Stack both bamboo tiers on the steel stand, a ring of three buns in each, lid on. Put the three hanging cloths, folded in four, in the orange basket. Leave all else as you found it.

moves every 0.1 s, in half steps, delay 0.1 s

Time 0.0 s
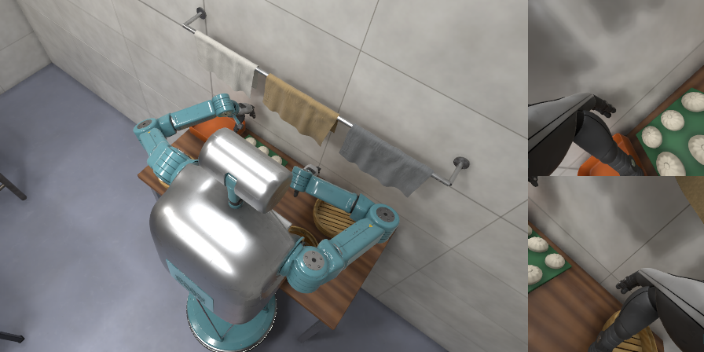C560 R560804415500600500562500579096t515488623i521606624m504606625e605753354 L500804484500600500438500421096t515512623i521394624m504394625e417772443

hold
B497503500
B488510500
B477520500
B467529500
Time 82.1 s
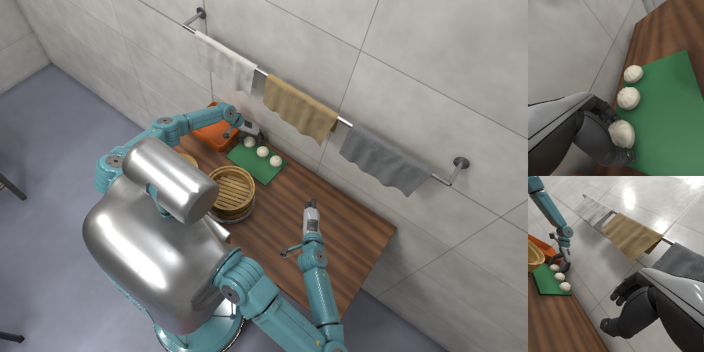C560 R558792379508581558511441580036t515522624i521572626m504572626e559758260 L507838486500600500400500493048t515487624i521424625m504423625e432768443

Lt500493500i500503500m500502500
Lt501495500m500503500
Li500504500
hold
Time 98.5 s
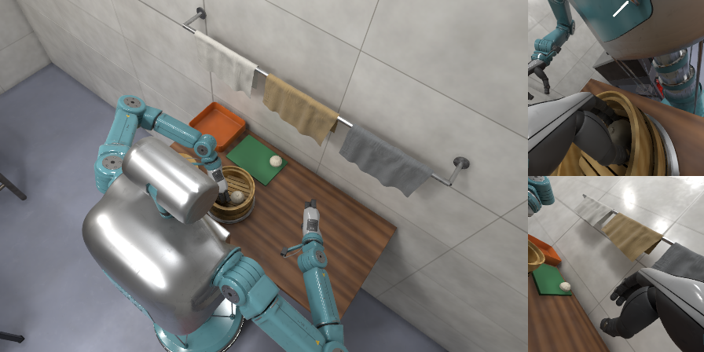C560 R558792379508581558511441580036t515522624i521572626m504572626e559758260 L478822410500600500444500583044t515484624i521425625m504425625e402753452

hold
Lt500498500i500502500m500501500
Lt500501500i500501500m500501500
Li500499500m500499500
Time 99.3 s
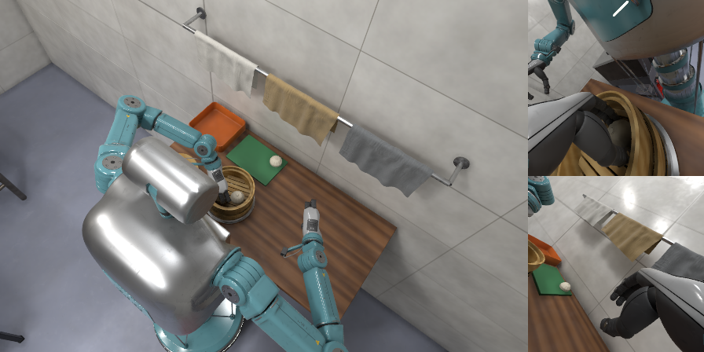C560 R558792379508581558511441580036t515522624i521572626m504572626e559758260 L478822410500600500444500583050t515487624i521422625m504422625e402753452

Lt501500500i500498500m500498500
Lt500503500i500494500m500495500
hold
hold
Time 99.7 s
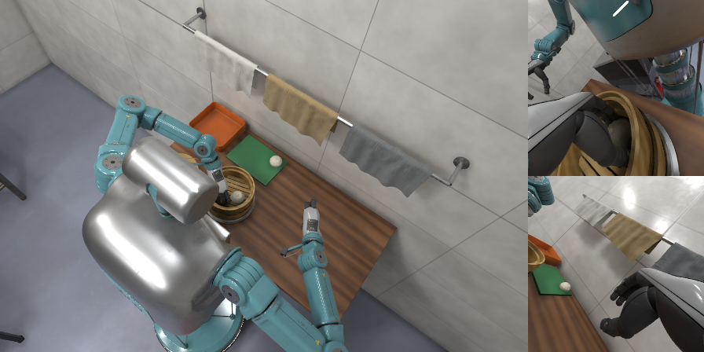C560 R558792379508581558511441580036t515522624i521572626m504572626e559758260 L478822410500600500444500583057t515490624i521417625m504417625e402753452

hold
hold
hold
L500478500
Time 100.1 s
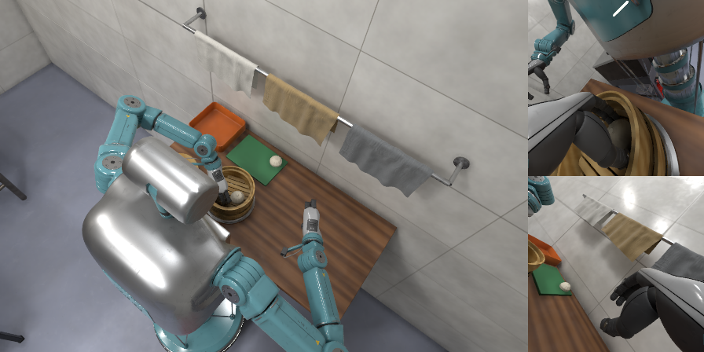C560 R558792379508581558511441580036t515522624i521572626m504572626e559758260 L478822410500600500444500583059t515490624i521416625m504416625e402753452

L500456500
L502442500500498500500
L506442506500494500500m500499500
L528452526500486500500
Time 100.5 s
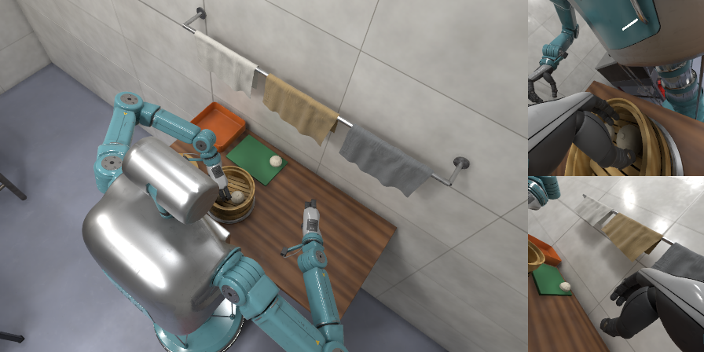C560 R558792379508581558511441580036t515522624i521572626m504572626e559758260 L479810411500600500442500581059t515490624i521416625m504416625e401749453

L551466545500480500500t500501500i500499500e524482505
L557482551500474500500e528486504
L553494547500470500500e524492503
L545500541500470500500e518498501
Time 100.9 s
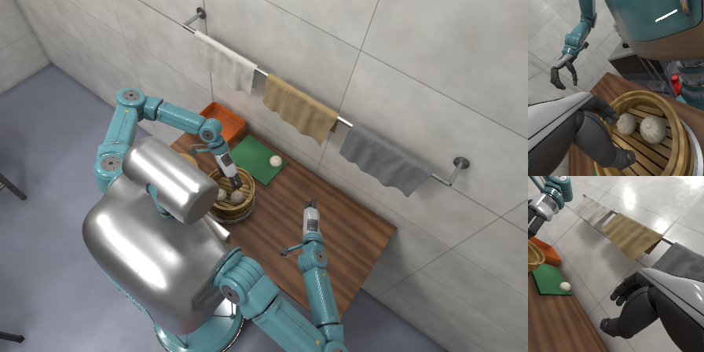C560 R558792379508581558511441580036t515522624i521572626m504572626e559758260 L491807421500600500427500568060t515491624i521416625m504416625e406746454

L540500536500470498500m500499500e516498501
L538502534500468498500
L536504534502468500500t500501500i500499500
L536504532502470500500
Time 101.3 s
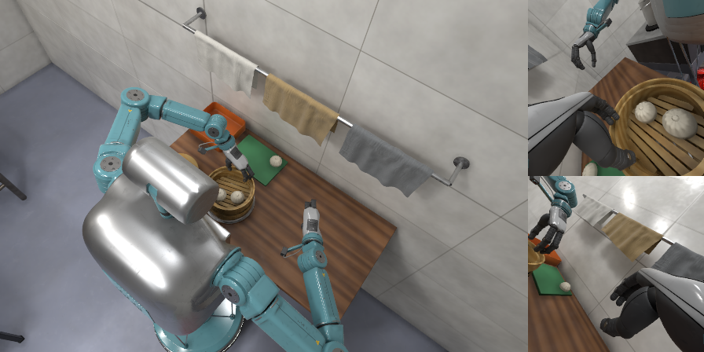C560 R558792379508581558511441580036t515522624i521572626m504572626e559758260 L498807428500600500415500552061t515491624i521415625m504415625e409745454

L536504532500470500500
L536504532500470500500
L538506534500468500500m500499500
L540506536502468498500
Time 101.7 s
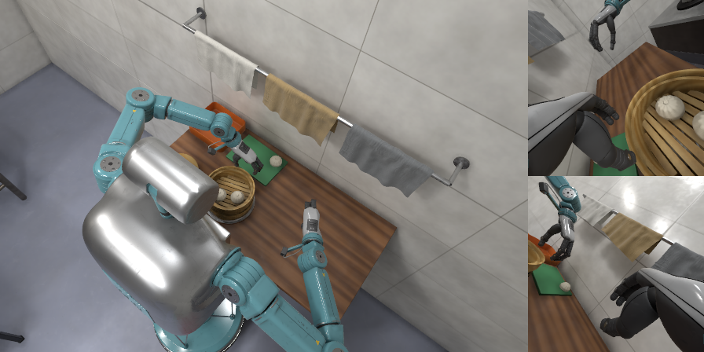C560 R558792379508581558511442580036t515522624i521572626m504572626e559758260 L506808435500600499405500532062t515492624i521415625m504415625e414746454

L542508537502470498500t500501500i500499500e530498496
L547514543500472500500e540502494
L553520547500474500500t500501500i500499500m500499500e546508491
L557530549500476500500
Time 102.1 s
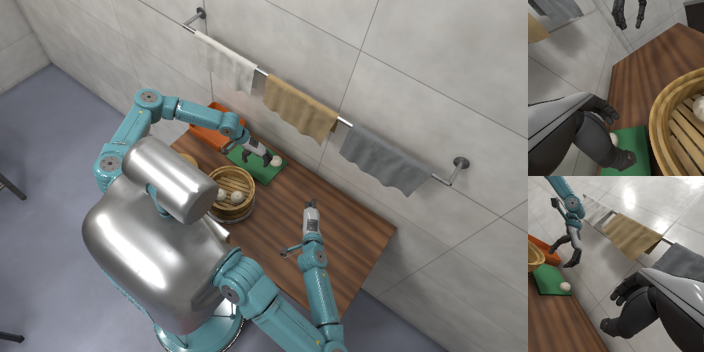C560 R558792379508581558511441580036t515522624i521572626m504572626e559758260 L516811443500600499401500511063t515492624i521414625m504414625e422746453

L557538551502476500500t500501500i500499500
L555542551502474500500
L553546549502476498500t500502500i500499500m500499500
L553550547502482498500
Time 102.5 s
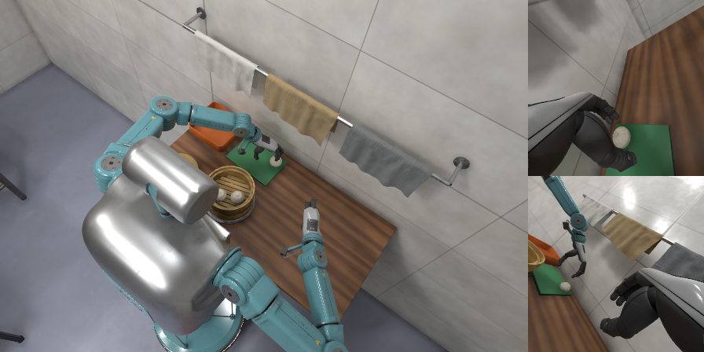C560 R558792379508581558511442580036t515522624i521572626m504572626e559758260 L529821455500600499400500491065t515493624i521413625m504413625e434752448

L549554543502490500500i500499500
L536554532500494500500
L523554521
L513548511502500498500
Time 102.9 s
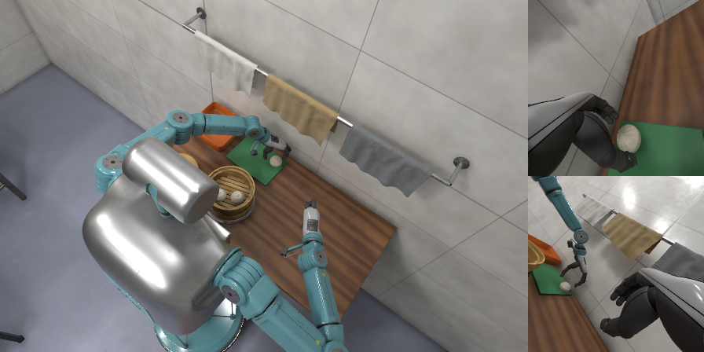C560 R558792379508581558511442580036t515522624i521572626m504572626e559758260 L535831461500600499401499487066t515494624i521412625m504413625e447760439

L504536504
L500520502
hold
hold
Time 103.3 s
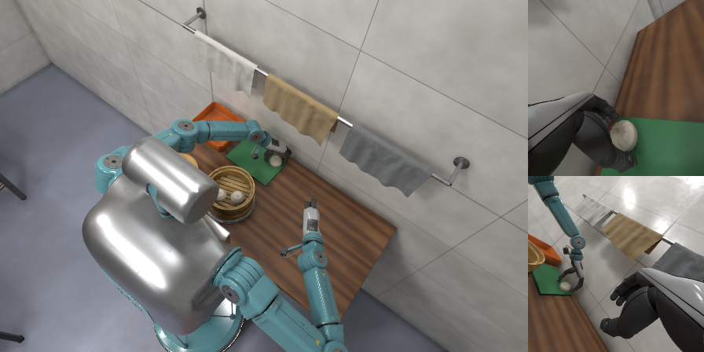C560 R558792379508581558511441580036t515522624i521572626m504572626e559758260 L536836462500600500401500488066t515494624i521412625m504413625e449763436

hold
L500510500
L500518500
L500514498
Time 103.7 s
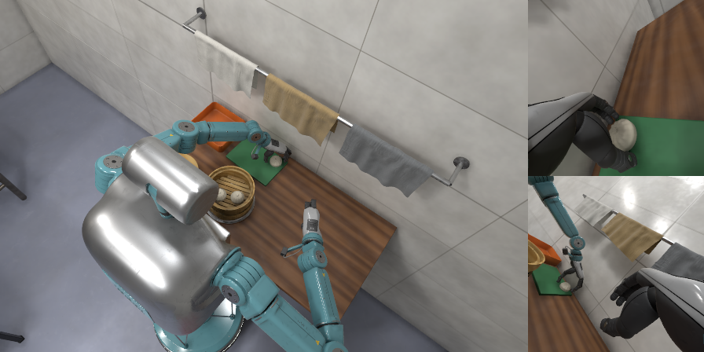C560 R558792379508581558511442580036t515522624i521572626m504572626e559758260 L536838462500600500401500488066t515494624i521412625m504413625e450764435

hold
hold
hold
Lt500494500i500505500m500505500
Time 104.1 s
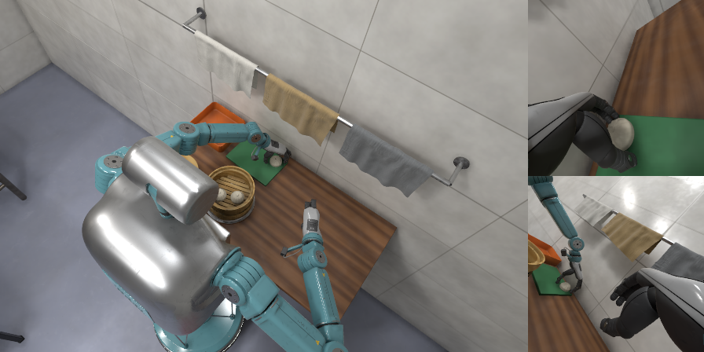C560 R558792379508581558511441580036t515522624i521572626m504572626e559758260 L536838462500600500401500488066t515494624i521413625m504413625e450765435

hold
Li500505500m500505500
Lt500495500i500505500m500505500
Lt500496500i500505500m500505500
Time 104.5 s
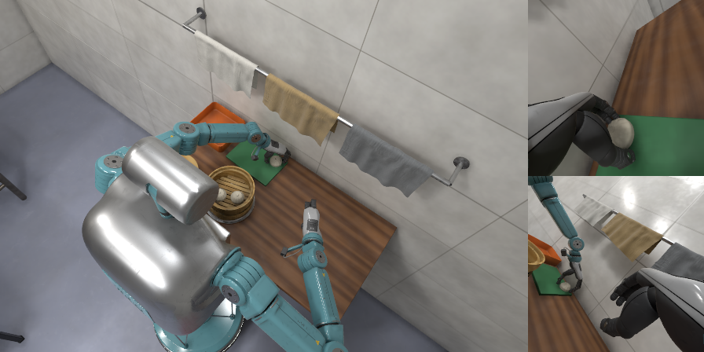C560 R558792379508581558511441580036t515522624i521572626m504572626e559758260 L536838462500600500401500488053t515487624i521419625m504419625e450765435

Lt500496500i500505500m500505500
Lt500496500i500505500m500505500
Lt500499500i500501500m500499500
Lt501495500i500502500m501500500
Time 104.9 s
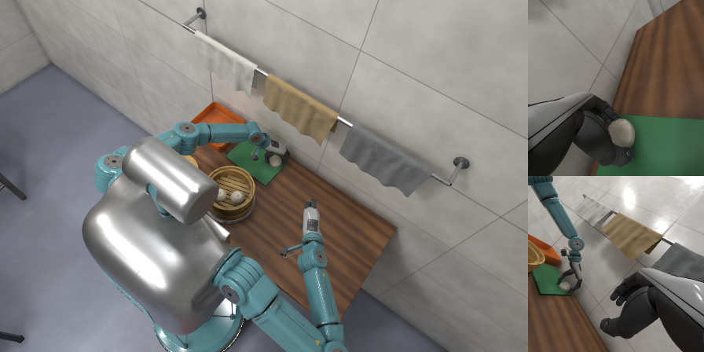C560 R558792379508581558511441580036t515522624i521572626m504572626e559758260 L536838462500600500401500488050t515487624i521422625m504422625e450765435

Lt501494500
Li500503500m500502500
Li500504500m500503500
Lt500495499
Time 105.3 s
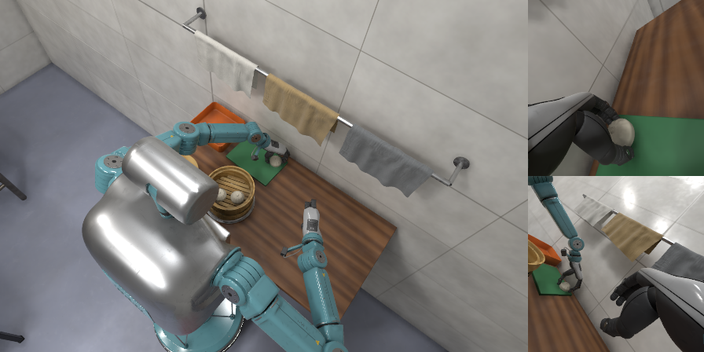C560 R558792379508581558511441580036t515522624i521572626m504572626e559758260 L536838462500600500401500488047t515485625i521422626m504422625e450765435

Li500505499
Li500504499
hold
hold
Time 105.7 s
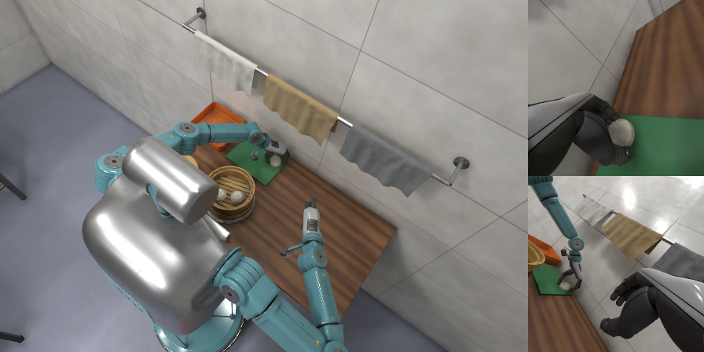C560 R558792379508581558511441580036t515522624i521572626m504572626e559758260 L536838462500600500401500488046t515485624i521423625m504423625e450765435

L502484500
L502466500
L500450502500502500500e484466527
L496444500
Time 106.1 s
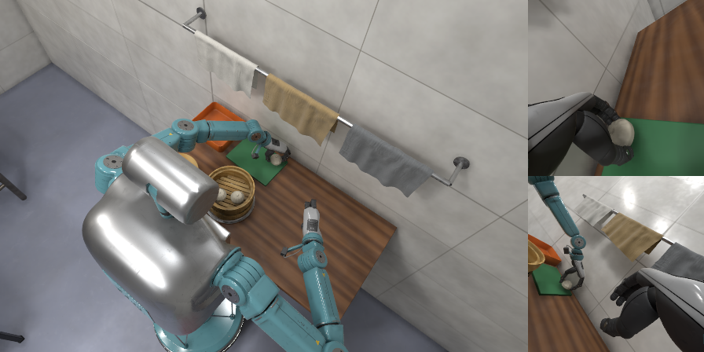C560 R558792379508581558511441580036t515522624i521572626m504572626e559758260 L536831462501600500401501488046t515484624i521423625m504423625e448761438

L490438493500506500500
L481438485500508500500
L473440478500508500500t501494500m500502500
L464442472498508502500
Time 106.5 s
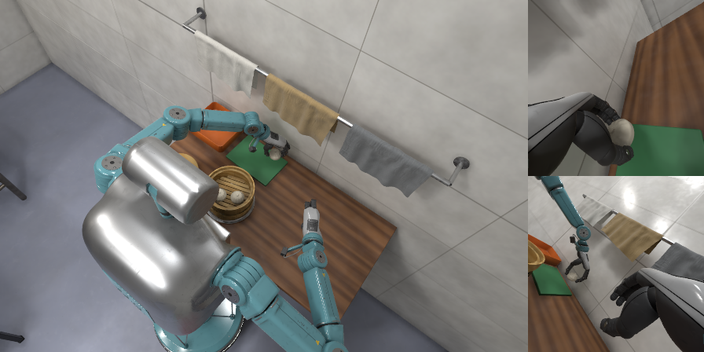C560 R558792379508581558511441580036t515522624i521572626m504572626e559758260 L531818458501600501400501494045t515484624i521423625m504423625e440753446

L456448467498510502500e448462531
L454452463500510500500
L452460461500508500500
L454470461498508500500
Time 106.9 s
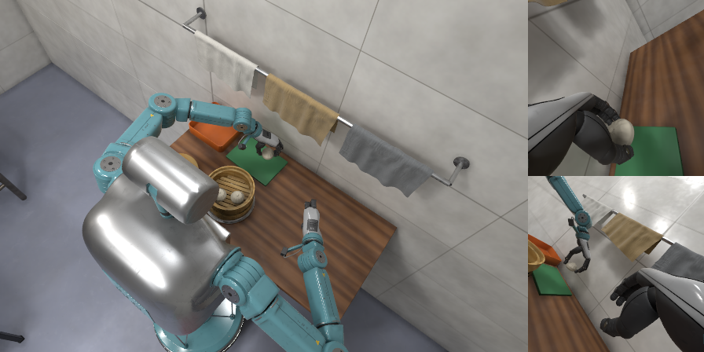C560 R558792379508581558511441580036t515522624i521572626m504572626e559758260 L521808450500600501400500500045t515483624i521423625m504424626e428746452

L454482463498512500500
L454488463498516500500
L450492461498518502500
L447494459500518502500e456488507
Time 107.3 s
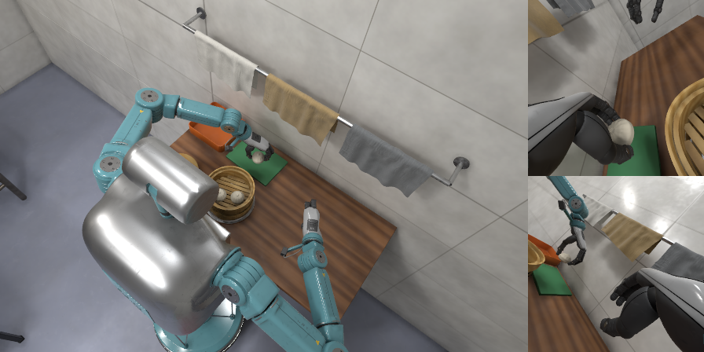C560 R558792379508581558511441580036t515522624i521572626m504572626e559758260 L511806442500600500401500511044t515483624i521423625m504424626e418744454

L445494457500520500500e456490505
L445496455500520500500e456494503
L445498455498518500500e458494503
L447498457498518502500e462498500
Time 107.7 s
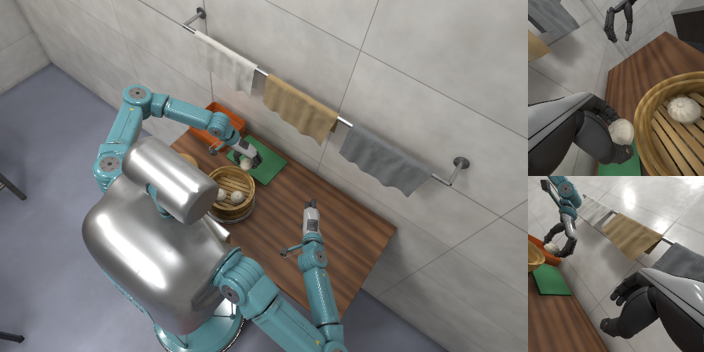C560 R558792379508581558511441580036t515522624i521572626m504572626e559758260 L499805433501600500403501525044t515483624i521423625m504424626e408743455

L452502461500518502500t499496500i500504500m500502499e466502498
L454510463500516500500e466502498
L462528468498512500500
L473546478498508500500
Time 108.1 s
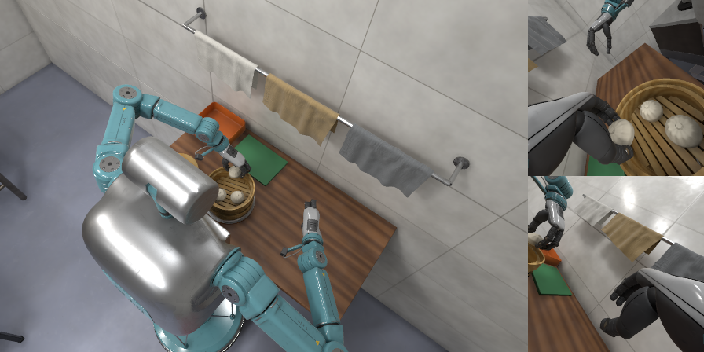C560 R558792379508581558511441580036t515522624i521572626m504572626e559758260 L491809425500600500406500535044t514484625i521424625m504424625e401744454

L485554489
L494552496
L500542500
L502532500
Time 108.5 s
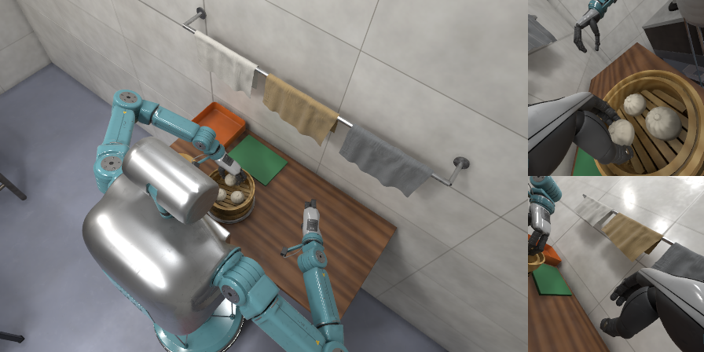C560 R558792379508581558511442580036t515522624i521572626m504572626e559758260 L489818424500600500407501536044t514484625i521424625m504424625e401749453

L500518500t501495499i500502500
hold
hold
hold
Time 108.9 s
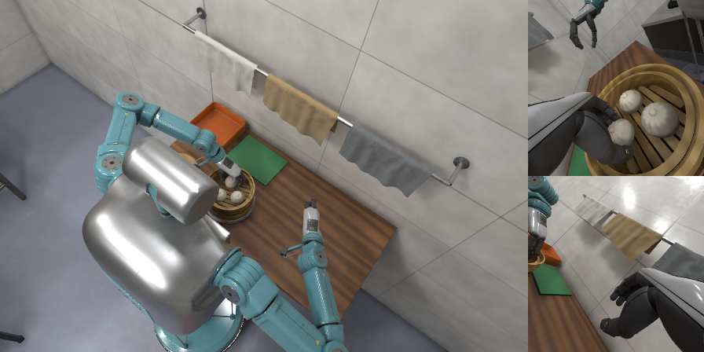C560 R558792379508581558511441580036t515522624i521572626m504572626e559758260 L489821424500600500407501536044t515483624i521424626m504424625e401750453

L500502500
L500504500
L500506500
L500506500
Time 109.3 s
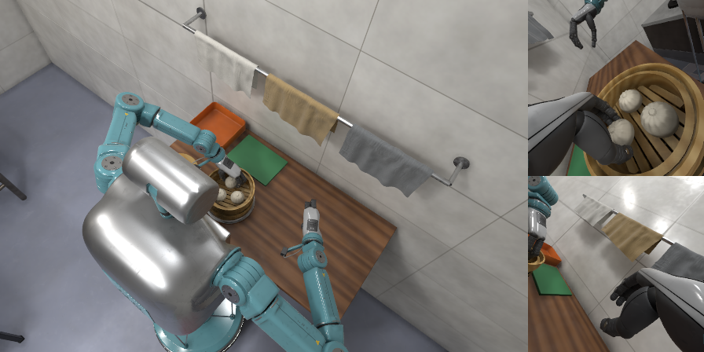C560 R558792379508581558511441580036t515522624i521572626m504572626e559758260 L489821424500600500407501536044t515483624i521424626m504424625e401751453

L500506500
hold
L502502500
hold
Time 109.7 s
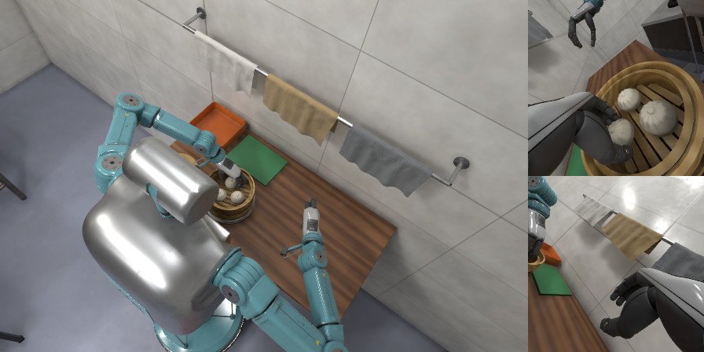C560 R558792379508581558511441580036t515522624i521572626m504572626e559758260 L489822424500600500407501536044t515483624i521424626m504424625e402751453

hold
hold
Lt500498500i500502500m500501500
Lt500501500i500501500m500501500
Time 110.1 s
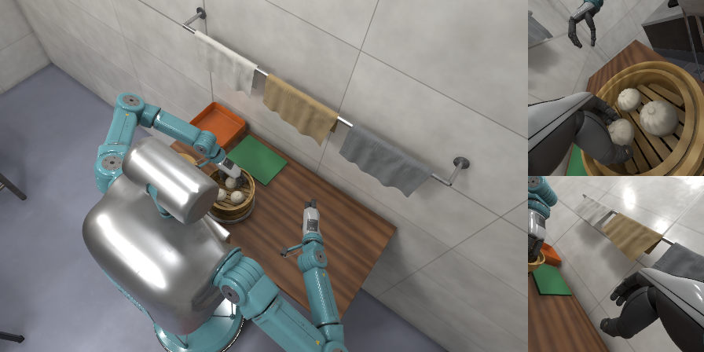C560 R558792379508581558511441580036t515522624i521572626m504572626e559758260 L489822424500600500407501536044t515483624i521424626m504424625e402751453

Li500499500m500499500
Lt500502500i500498500m500498500
Lt500502500i500497500m500497500
Lt500502500i500497500m500497500
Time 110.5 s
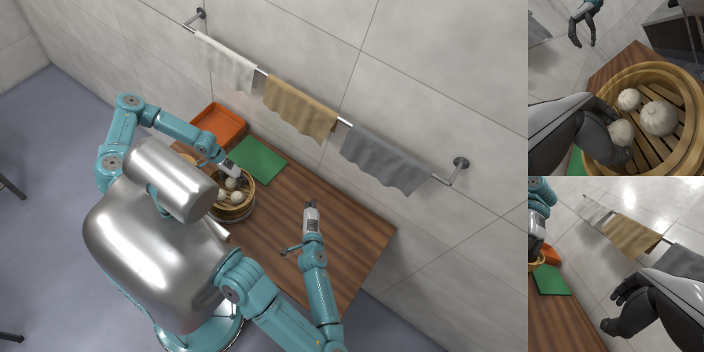C560 R558792379508581558511441580036t515522624i521572626m504572626e559758260 L489822424500600500407501536049t515486624i521421626m504422625e402751453

hold
Li500498500
Lt500504500i500496500m500496500
hold
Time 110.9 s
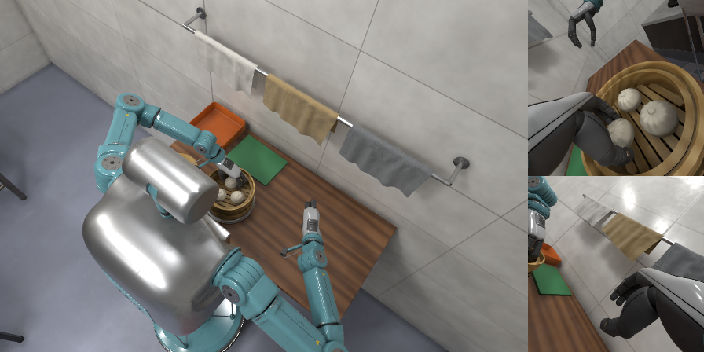C560 R558792379508581558511441580036t515522624i521572626m504572626e559758260 L489822424500600500407501536053t515487624i521419626m504420625e402751453

hold
hold
hold
hold
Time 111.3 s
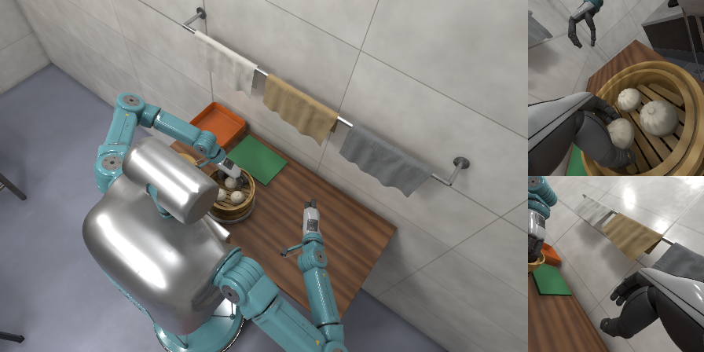C560 R558792379508581558511441580036t515522624i521572626m504572626e559758260 L489822424500600500407501536058t515490624i521416626m504417625e402751453

L498480500
L498458500
L500442502
L496440502t501500500
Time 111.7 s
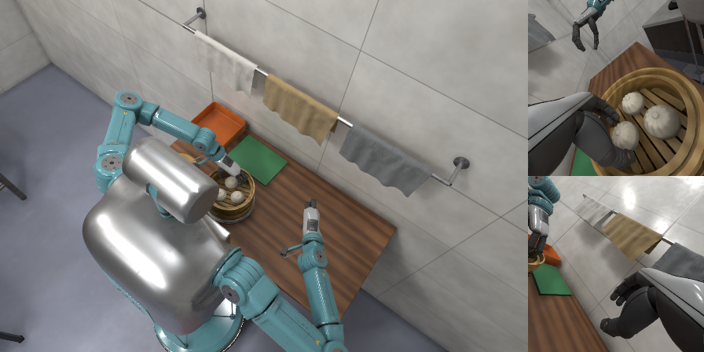C560 R558792379508581558511441580036t515522624i521572626m504572626e559758260 L489813425501600500407501536058t515490624i521416626m504417625e400748453

L474450508e470468500
L449462517t500499500e445470493
L433478524i500501500e429480486
L427490526t500499500i500500499e423488481
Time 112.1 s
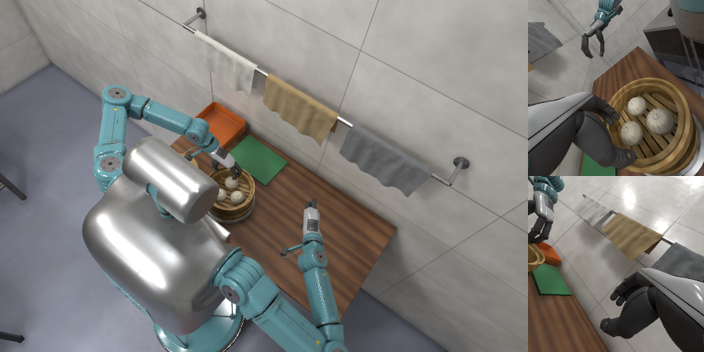C560 R558792379508581558511441580036t515522624i521572626m504572626e559758260 L480806428501600500407501536058t515490624i521417626m504417625e390742452

L428498528i500501500m500501500e424488477
L428502528m499500500
L428506528m500501500
L426508529t500499500
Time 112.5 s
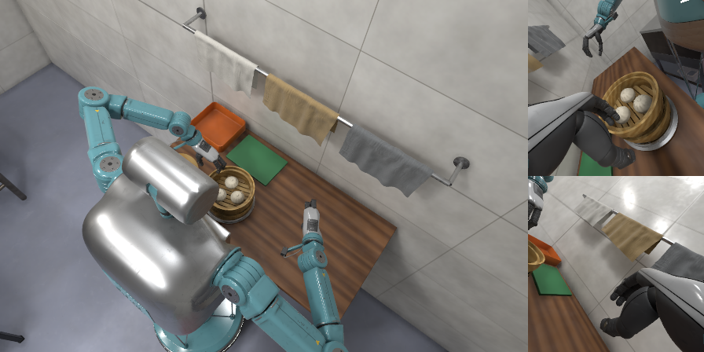C560 R558792379508581558511441580036t515522624i521572626m504572626e559758260 L465806434501600500407501536057t515489624i521417626m504417625e374740446

L428508528i500501500
L430510528i500500499
L432512528t500495500i500503500m500501500
L434512528t500498500i500501500m500502500
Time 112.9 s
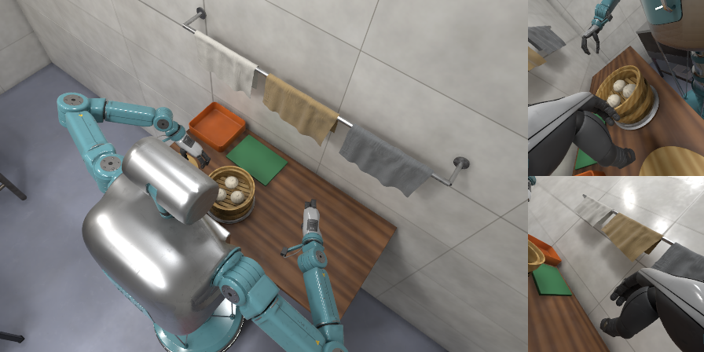C560 R558792379508581558511441580036t515522624i521572626m504572626e559758260 L449808440501600500407501536055t515488624i521418625m504418625e361739438

L433516526t500496500i500503500
L435524524t500500501i500501500m500502500
L437538524t500501500
L443550522t500501500m499500500
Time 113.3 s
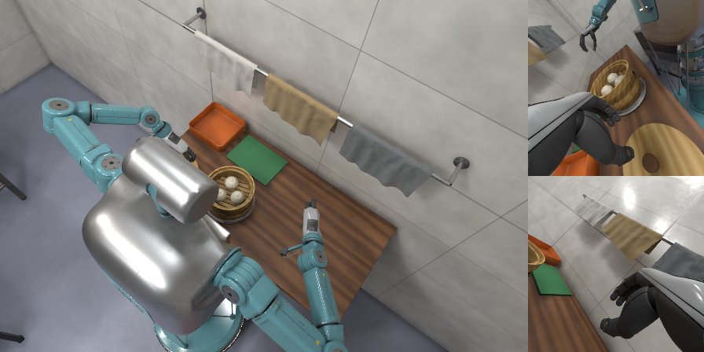C560 R558792379508581558511441580036t515522624i521572626m504572626e559758260 L434815445501600500407501536051t515486625i521420625m504420625e354737432

L461556514m500501500
L479554509t500499500
L492544504
L498534500
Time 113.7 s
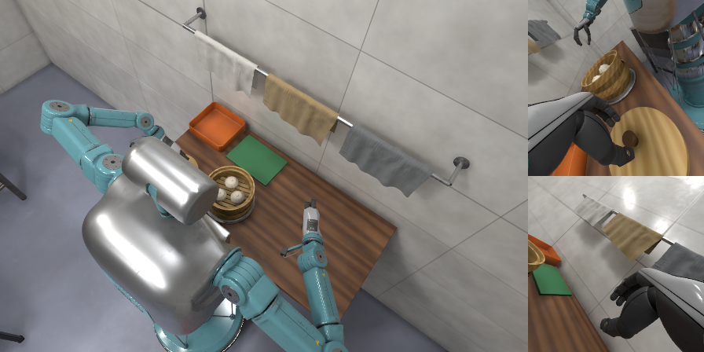C560 R558792379508581558511442580036t515522624i521572626m504572626e559758260 L430825447501600500407501536050t515486625i521420625m504421625e354739432

L500518498
L500506500
hold
hold
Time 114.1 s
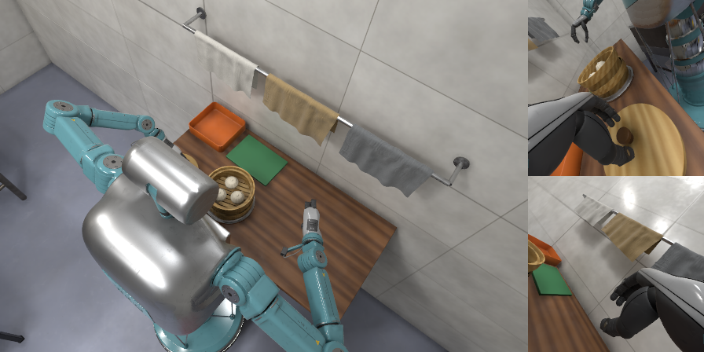C560 R558792379508581558511441580036t515522624i521572626m504572626e559758260 L430827447500600500407501536050t515486625i521420625m504421625e355740433

hold
L500504500t500499500i500501500m500501500
L500510500t500498500i500503500m500502500
L502514500t500496500m500501500
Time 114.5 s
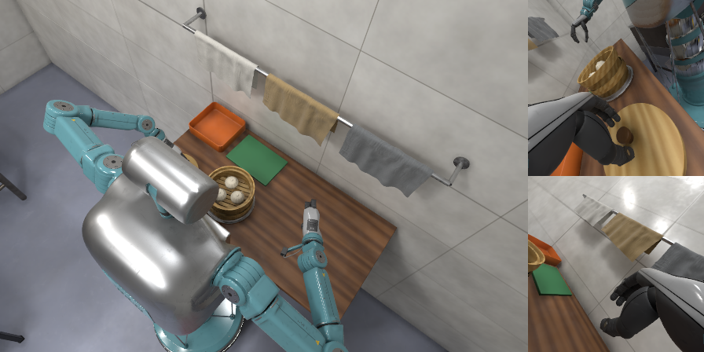C560 R558792379508581558511441580036t515522624i521572626m504572626e559758260 L430828447500600500407500536049t515485625i521421625m504422625e356740433

L502518498t500498500m500502500
L502518498t500498500i500502500
L500516500t500496500i500503500m500502500
L500512502t500499500i500501500m499500500
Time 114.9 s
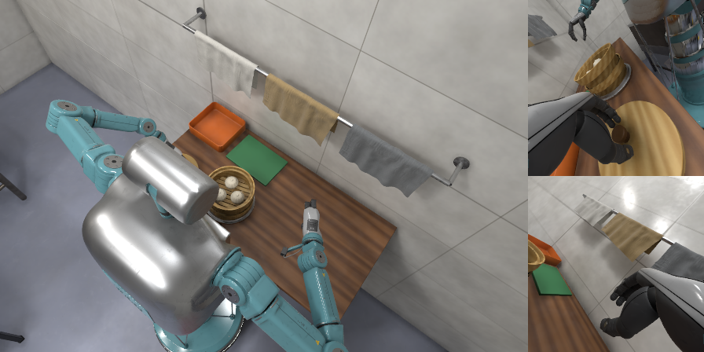C560 R558792379508581558511441580036t515522624i521572626m504572626e559758260 L430832447500600500407500536043t515482625i521424625m504424625e357741434

L500508500m500501500
hold
L500502500
hold
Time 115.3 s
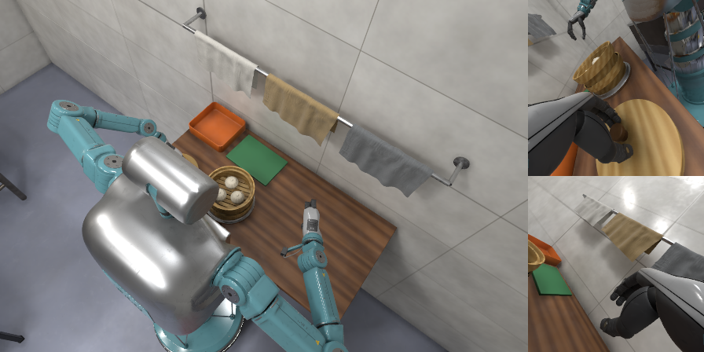C560 R558792379508581558511441580036t515522624i521572626m504572626e559758260 L430833447500600500407500536042t515482625i521424625m504424625e358742435

hold
hold
Lt500495500i500505500m500505500
hold
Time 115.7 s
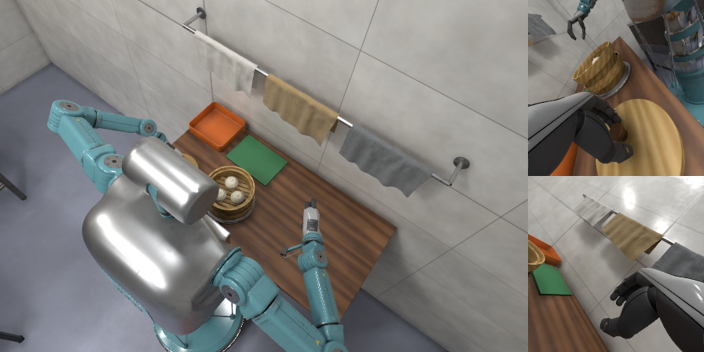C560 R558792379508581558511441580036t515522624i521572626m504572626e559758260 L430833447500600500407500536038t515480625i521427625m504427625e358742435

Lt500495500i500505500m500505500
Lt500495500i500505500m500505500
Lt500495500i500505500m500505500
Lt500495500i500505500m500505500
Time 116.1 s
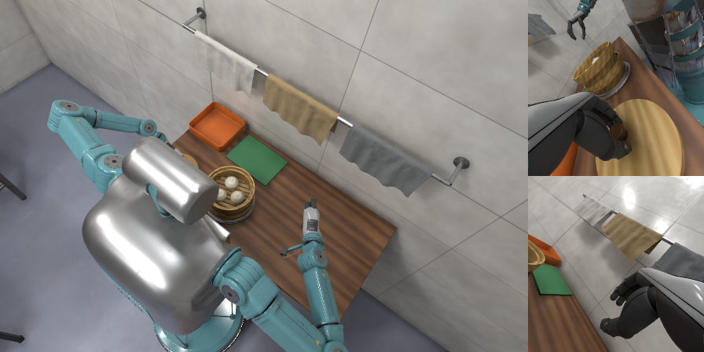C560 R558792379508581558511441580036t515522624i521572626m504572626e559758260 L430833447500600500407500536027t515475625i521432625m504432625e358742435

Lt500495500i500505500m500505500
Lt500495500i500505500m500505500
Lt500495500i500506500m500505500
Lt500500499i500500499m500502500
